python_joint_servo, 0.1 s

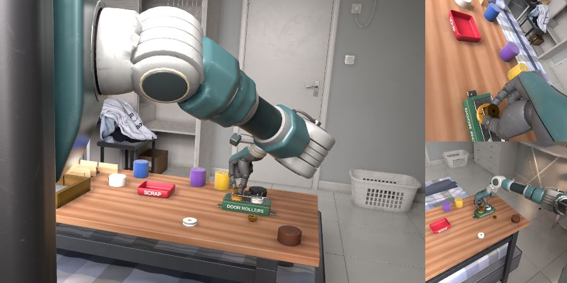R joints 45 51 -40 61 80 -55 -34, 641 -387 66, 1 1 -100, 90 44 1, 10, tips 20 29 124, 15 63 125, 7 44 64, -9 41 57, -21 41 52. Torso joints 714. Camera -478 -177 432, 97 -11 -20, -10 -99 6
arm.servo_j([0.786, 0.887, -0.691, 1.073, 1.404, -0.955, -0.585])
arm.gripper.move(0.010)
arm.move_thumb(0.020, 0.029, 0.124)
arm.move_index(0.015, 0.063, 0.125)
arm.move_middle(0.007, 0.044, 0.064)
arm.move_ring(-0.009, 0.041, 0.057)
arm.move_little(-0.021, 0.041, 0.052)
torso.move(0.714)

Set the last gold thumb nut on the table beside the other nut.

arm.servo_j([0.788, 0.888, -0.690, 1.071, 1.404, -0.958, -0.588])
arm.gripper.move(0.000)
arm.move_thumb(0.012, 0.044, 0.119)
arm.move_index(0.018, 0.048, 0.120)
arm.move_middle(0.007, 0.045, 0.063)
arm.move_ring(-0.010, 0.041, 0.057)
arm.move_little(-0.021, 0.041, 0.051)
